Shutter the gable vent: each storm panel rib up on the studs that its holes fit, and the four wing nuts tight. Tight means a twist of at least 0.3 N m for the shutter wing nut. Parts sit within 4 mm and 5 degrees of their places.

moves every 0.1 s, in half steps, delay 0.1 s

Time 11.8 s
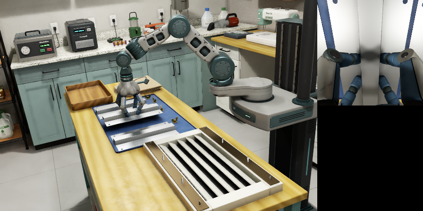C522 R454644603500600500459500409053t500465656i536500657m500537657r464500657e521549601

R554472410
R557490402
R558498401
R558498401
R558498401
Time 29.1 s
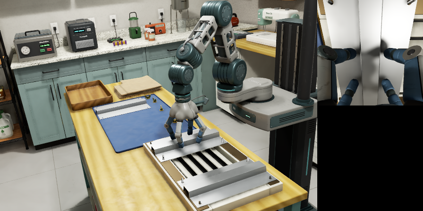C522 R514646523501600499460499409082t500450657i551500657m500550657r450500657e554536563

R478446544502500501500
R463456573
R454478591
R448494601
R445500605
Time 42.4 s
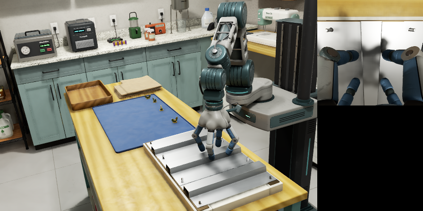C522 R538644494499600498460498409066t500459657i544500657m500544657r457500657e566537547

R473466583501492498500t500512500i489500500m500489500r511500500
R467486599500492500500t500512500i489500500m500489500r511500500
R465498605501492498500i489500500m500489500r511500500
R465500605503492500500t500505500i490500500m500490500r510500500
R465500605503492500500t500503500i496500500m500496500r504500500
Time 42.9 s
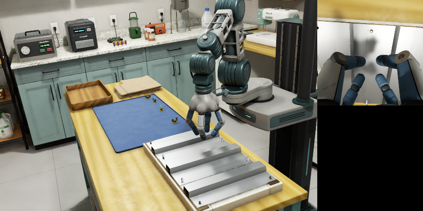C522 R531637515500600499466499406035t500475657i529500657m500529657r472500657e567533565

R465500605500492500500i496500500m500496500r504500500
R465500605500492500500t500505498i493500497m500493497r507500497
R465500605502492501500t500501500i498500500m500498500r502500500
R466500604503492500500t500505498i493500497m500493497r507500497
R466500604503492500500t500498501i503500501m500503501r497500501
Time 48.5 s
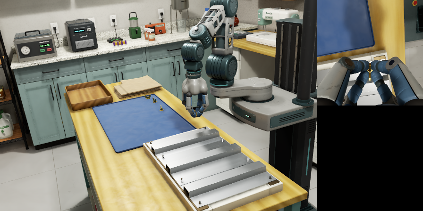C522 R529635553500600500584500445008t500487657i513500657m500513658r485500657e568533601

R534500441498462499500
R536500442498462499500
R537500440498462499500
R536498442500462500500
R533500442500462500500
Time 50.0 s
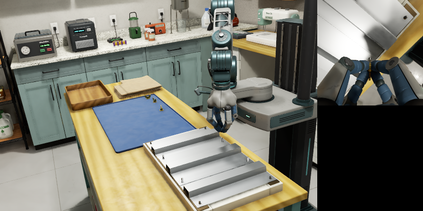C522 R550637519500600500597500525008t500487657i513500657m500513658r485500657e563534579

R499516502
R499522502
R500526503
R502524501
R500518500
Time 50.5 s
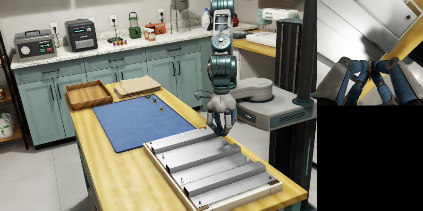C522 R550642519500600500597500525008t500487657i513500657m500513658r485500657e563534577

R500512500
R500510500i490500495m499486492r510500495
R500510500
R500512500
R500512500
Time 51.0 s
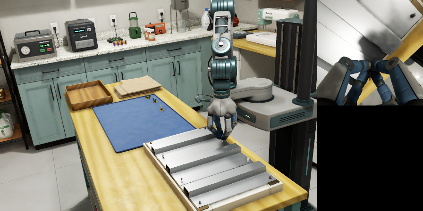C522 R550645519500600500597500525008t500487657i513500657m500513658r485500657e562534574

R500510500
R500508500
R500506500
hold
hold
R500502500500544500500
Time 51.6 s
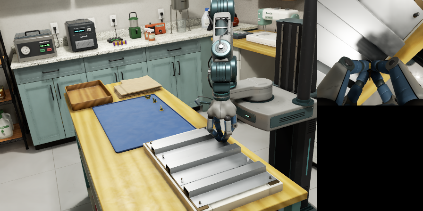C522 R550647519500600500597500525008t500487657i513500657m500513657r485500657e562535573

R500502500500590500500
R500502500501612498500
R500502500501612498500
R500502500500612500500
R500502500500614500500
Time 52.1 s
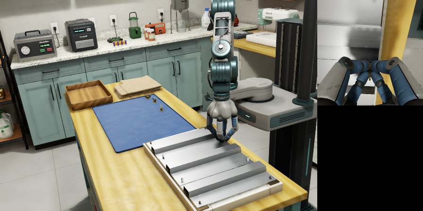C522 R550647519500600500590500456008t500487657i513500657m500513657r485500657e563534572

R499502502500614500500
R499502502500614500500
R499502502500614500500
R499502502500614500500
R499502502501614498500
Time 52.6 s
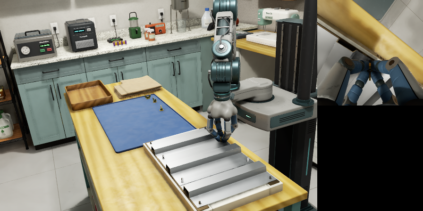C522 R550647519500600500510500401008t500487657i513500657m500514658r485500657e565534571

R499502502501614498500
R499502502500614500500e500500497
R499502502500612500500
R498502503500612500500e496500499
R499504504500614500500
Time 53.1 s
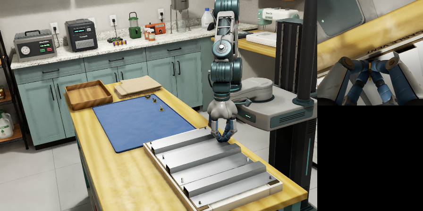C522 R550647519500600499421500438008t500487657i513500657m500514657r486500657e566534570

R499502504500614500500e497502500
R499502504501614498500
R499502504501614498500e498502499
R500502503500606500500
R500502503500568500500
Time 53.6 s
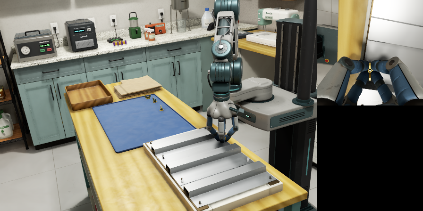C522 R550647519500600500406500534008t500487657i513500657m500513657r486500657e566534570

R500502503500528500500
hold
hold
R500476503503490500500t500506497i492500496m499489495r507500497
R500454503503472500500t500502499i497500499m500496498r502500499
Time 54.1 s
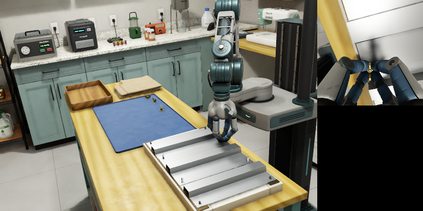C522 R550647519500600499421500561008t500487657i513500657m500513657r486500657e567533570

R500456503500438500500t500499500i501500500m500501500r499500500
R500474503498406499500t500496500i503500499m500505500r497500499
R500496500500390500500t500491501i508500500m500510501r493500501
R498502499500386500500
R500500500500386500500
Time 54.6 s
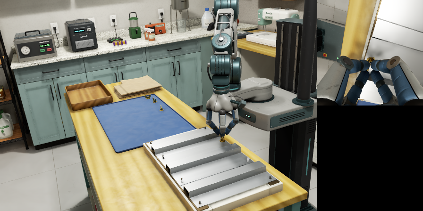C522 R550641519500600500400500503013t500484657i516500657m500516657r483500656e566533575

R500500500500386500500m500502500
R500500500500384500500
R500500500500384500500
R500500500500386500500
R500500500500386500500
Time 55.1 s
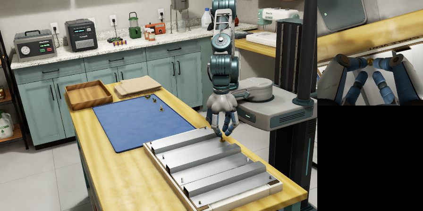C522 R550641519500600500447500415023t500479658i521500657m500521657r480500657e564533576

R500500500500386500500
R500500500500386500500
R500500500500386500500
R500500500500386500500
R500500500500386500500
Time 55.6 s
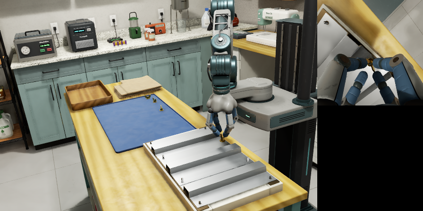C522 R550641519500600500545500411023t500479658i521500657m500521657r480500657e563534577

R500500500500386500500
R500500500499386502500
R502500501499386502500
R500500503500386500500
R500500500500386500500
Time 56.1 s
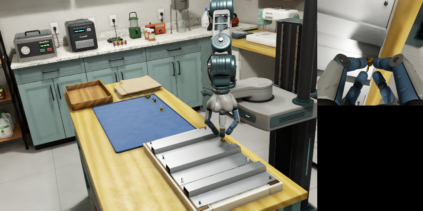C522 R550641519500600500600500493023t500479658i521500657m500521657r480500657e562534577

R500500500500386500500
R500502500500390500500
R500522500500416500500
R500540500500454500500t500505500i495500500m500495500r505500500
R499532502500518500500
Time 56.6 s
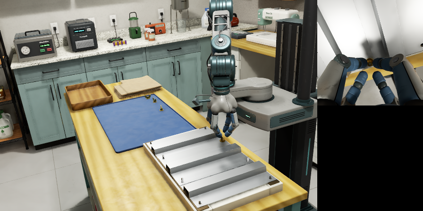C522 R550643519500600500564500577023t500479658i521500657m500521657r480500657e561535576

R500510500499576502500t500505500i495500500r505500500
R500500500499606502500t500506500i495500500m500495500r505500500
R500500500500610500500t500506500i500500499m500495500r500500499
R500500500500610500500t500501499i500500499m500495500r500500499
R500500500500610500500t500502499i497500499m500499500r503500499
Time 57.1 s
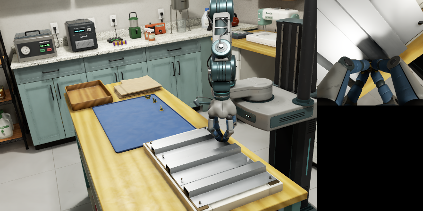C522 R550647519500600500596500529010t500486658i517500658m500514658r483500658e561535574

R500500500500612500500t500505497i492500497m500495497r509500497e497502500
R499500502500612500500t500509496i488500495m500491494r513500494
R499500502500610500500t500510495i486500493m500487493r514500493
R500500500500610500500i489500495m500487493r514500493
R500500500500610500500i490500495
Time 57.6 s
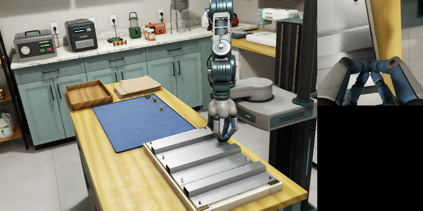C522 R550647519500600500576500435008t500487657i513500657m500514657r485500658e561535573

R499500502500610500500
R499500502500612500500
R499500502500612500500
R499500502500610500500
R499500502500610500500
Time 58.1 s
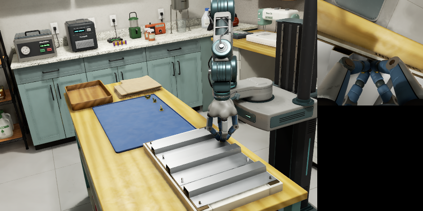C522 R550647519500600500487500401007t500488657i513500657m500514657r485500657e562535572

R499500502500610500500m499487493
R499500502500610500500
R499500502500612500500m499487493
R499500504500612500500m499487493
R499500504500610500500m499487493
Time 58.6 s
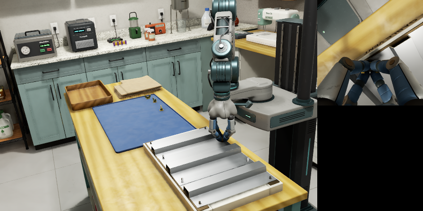C522 R550647519500600500410500457007t500487657i513500657m500513657r486500657e564534571

R499500504500610500500m498487493
R500500503500610500500m498487493
R500502503500604500500m498487493r512501494
R500502503500566500500m498487493
R500500503502526501500m498487493
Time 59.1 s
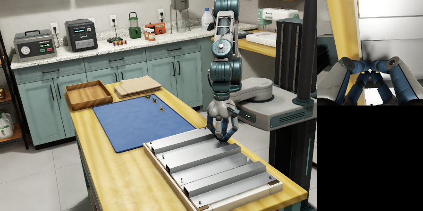C522 R550647519500600499414500551007t500487657i513500657m500513657r486500657e566533570

Rm498487493r512501494
Rm498487493r512501494
Rm498487493r512501494
R499490504501492498500t500504498i495500498m499493497r506500497
R499468504501482498500t500501500i499500500m500501500r499500500
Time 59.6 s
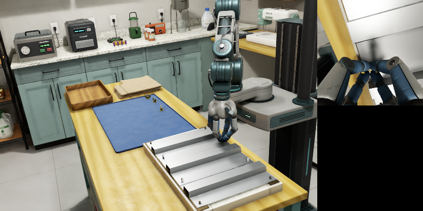C522 R550647519499600500421500561007t500487657i513500657m500513657r486500657e567533570

R500462503500456500500t500498500i502500500m500502500r498500500
R500470503500420500500t500496499i504500499m500505500r495500500
R500492500500394500500t500493500i506500500m500507500r494500500
R500502497500386500500t500494500r495500500
R500500500500386500500i504500500
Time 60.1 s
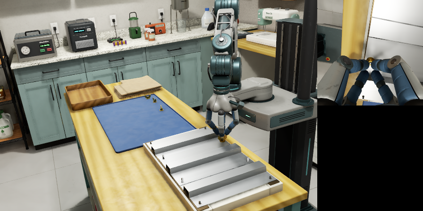C522 R550641519500600500401500513015t500483657i517500657m500517657r483500657e566533575

R500498500500386500500i502500500
R500500500500386500500t500499500
R500502500501386498500
R500500500500386500500
R500500500500386500500
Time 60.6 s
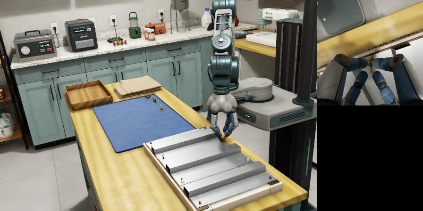C522 R550641519500600500438500422022t500479657i520500657m500521657r480500657e564533575

R502500501500386500500
R500500500500386500500
R500500500500386500500
R500500500500384500500
R500500500500386500500
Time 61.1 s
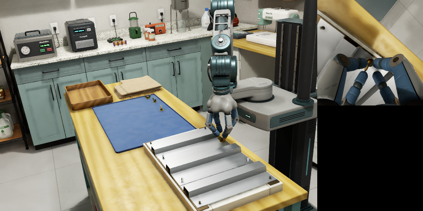C522 R550641519500600500535500406022t500479657i520500657m500521657r479500657e563534576

R500500500500386500500
R499500502500386500500
R500498500499386502500
R500500500499386502500
R500500500500386500500
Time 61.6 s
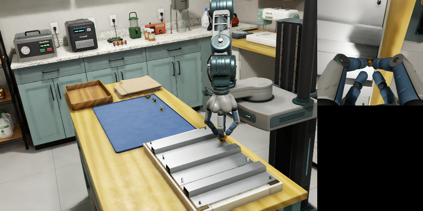C522 R550641519500600500598500483022t500479657i520500657m500521657r479500657e562534577

R500500500500386500500
R500500500500386500500
R500512500500402500500
R500532500500430500500
R500538500500484500500t500505500i496500500m500496500r505500500
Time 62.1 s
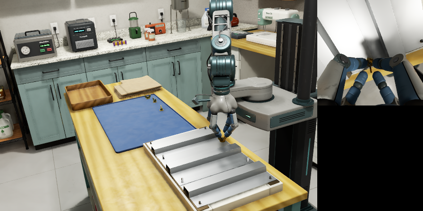C522 R550642519500600500568500573022t500479657i520500657m500521657r479500657e561535576

R500520500500550500500
R500504500499594502500i496500500m500496500
R499500502499610502500t500499500i496500500m500498500r505500500
R500500503500612500500i496500500m500501500r505500500
R499500502500612500500i496500500r505500500e498502503
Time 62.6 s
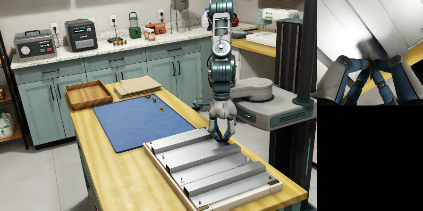C522 R550647519500600500592500539016t500482658i516500657m500517657r484500657e561535573

R499500502500610500500i495500500r500500499
R500500503500610500500t500502499i498500499m500497499r504500498
R502502501501610498500t500505498i494500496m500491496r509500495
R500500500501610498500t500508497i490500494m500487495r514500493
R499500502500610500500t500508497i489500494m500489495r514500493
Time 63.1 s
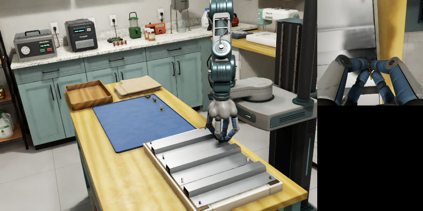C522 R550647519500600500582500443016t500482657i514500657m500517657r485500658e561535573

R499500502500612500500i489500494r514500493
R499500502500612500500t500505497
R500500500500610500500i488500494m500490495
R499500502500610500500t500504498
R499500502500610500500i489500494
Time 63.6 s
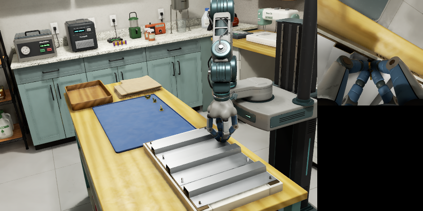C522 R550647519500600500497500400011t500485656i513500657m500515657r487500657e562535572

R499500502500610500500
R500500503500610500500
R500500503500612500500t500503498
R500500503500612500500
R500500503500610500500
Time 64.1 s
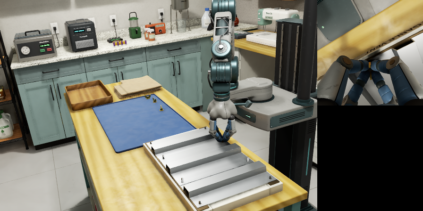C522 R550647519500600500414500449010t500486656i514500657m500515656r487500657e563534571

R500500503500610500500t500503499i488500493
R500500503500610500500
R500500503500610500500
R502500501500586500500
R502500501500544500500m500492496
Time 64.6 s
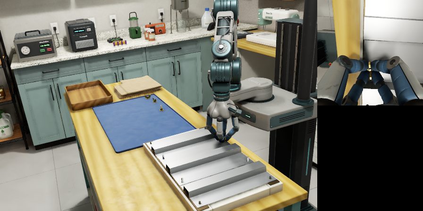C522 R550647519500600500410500544010t500485656i514500657m500514656r487500657e566533570

hold
hold
R499476502500488500500t500502499i491500495m500494497r509500495
R499456502500472500500t500501500i497500499m500498499r503500499
R500460500500436500500t500499500i502500500m500501500r498500500
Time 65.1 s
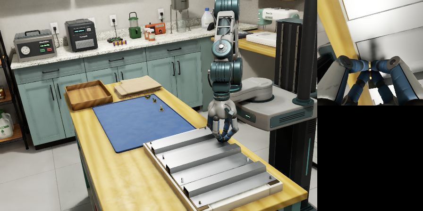C522 R550646519500600500419500559010t500485656i513500656m500514656r487500657e566533571

R500480500500404500500t500496500i507500502m500504500r496500500
R500500497500388500500t500495501i509500502m500506501r491500501
R500502500500386500500t500496501
R500500500500386500500t500497501i505500501m500504501
R500498500500386500500
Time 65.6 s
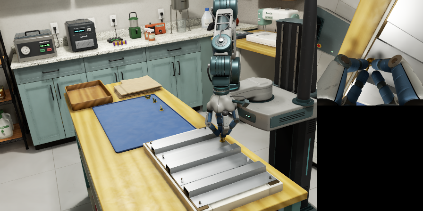C522 R550642519500600500402500482018t500481657i518500657m500518657r482500657e565533575

R500500500502386501500
R500500500500386500500
R500500500500386500500
R500500500500386500500
R500500500500386500500
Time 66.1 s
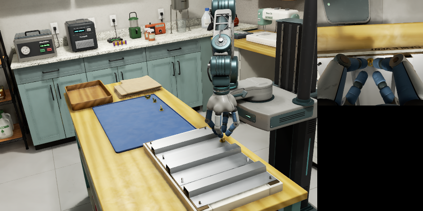C522 R550641519500600500465500406022t500480657i521500658m500520657r480500658e564534576

R500500500500386500500
R500500500500386500500
R500500500500386500500
R500500500500386500500
R500500500500386500500
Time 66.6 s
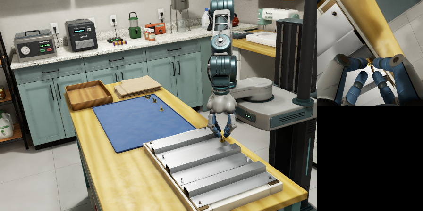C522 R550641519500600500562500422022t500480657i521500658m500520657r480500658e562534576

R500500500499386502500
R500500500499384502500
R500500500500386500500
R502500501500386500500
R500500500500386500500
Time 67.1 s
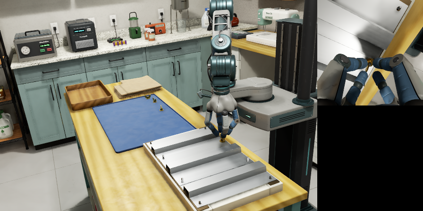C522 R550641519500600500599500514022t500480657i521500658m500520657r480500658e562534577

R500502500500390500500
R500520500500416500500
R499538502500454500500t500504500i495500500m500496500r506500500
R499532502500518500500
R500512500499576502500t500504500i495500500m500496500
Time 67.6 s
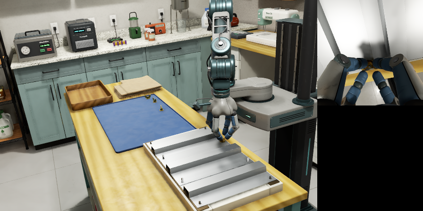C522 R550646519500600500559500581021t500480657i520500658m500520657r480500658e561535574

R500500500499606502500t500504500m500495500r501500500
R500500500500612500500t500504500i500500499
R500502500500610500500t500505500m500495500e499504502
R500502500500610500500t500499500m500495500
R499500502500610500500t500502499i494500498m500497498r505500498
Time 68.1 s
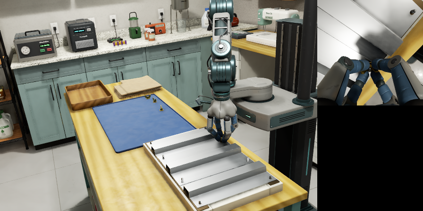C522 R550647519500600500600500509010t500486658i518500658m500514658r484500658e561536574

R500502500500610500500t500505496i490500496m500492495r511500495
R499502502500612500500t500509496i486500494m500488493r515500493
R499500502500612500500t500508496i488500495
R499500502501610498500i491500496r512500494
R499500502501610498500
